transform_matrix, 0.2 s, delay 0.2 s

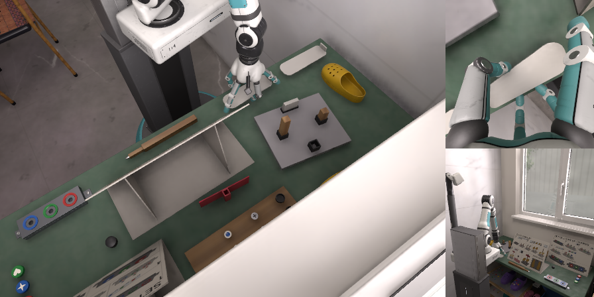R 356 83 25, -1 -4 -100, -99 17 0, 62, tips 0 -38 147, 104 -33 137, 23 32 147, -23 32 146, -105 -34 136. Camera 800 -388 867, -36 28 -89, 68 73 -5
matrix: -0.169 -0.986 -0.006 0.356 -0.985 0.169 -0.038 0.083 0.038 0.000 -0.999 0.025; gripper: 0.062; thumb: 0.000 -0.038 0.147; index: 0.104 -0.033 0.137; middle: 0.023 0.032 0.147; ring: -0.023 0.032 0.146; little: -0.105 -0.034 0.136

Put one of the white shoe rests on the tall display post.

matrix: -0.339 -0.938 0.070 0.380 -0.941 0.339 -0.003 0.083 -0.021 -0.067 -0.998 0.064; gripper: 0.047; thumb: 0.000 -0.033 0.145; index: 0.102 -0.034 0.137; middle: 0.022 0.030 0.146; ring: -0.022 0.030 0.146; little: -0.104 -0.034 0.136
